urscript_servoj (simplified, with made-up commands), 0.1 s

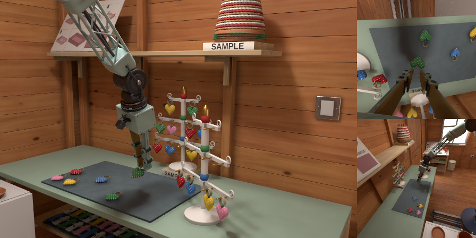R joints -1 44 94 16 23 0, 972 58 136, 33 12 -94, 19 96 19, 26. Torso joints 157. Base. Camera 81 -736 510, 80 57 -17, 58 -81 1
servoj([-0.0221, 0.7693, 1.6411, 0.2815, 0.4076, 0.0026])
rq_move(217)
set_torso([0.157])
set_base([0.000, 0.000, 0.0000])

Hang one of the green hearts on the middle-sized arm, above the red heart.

servoj([-0.0240, 0.7167, 1.7749, 0.3421, 0.1827, -0.0179])
rq_move(238)
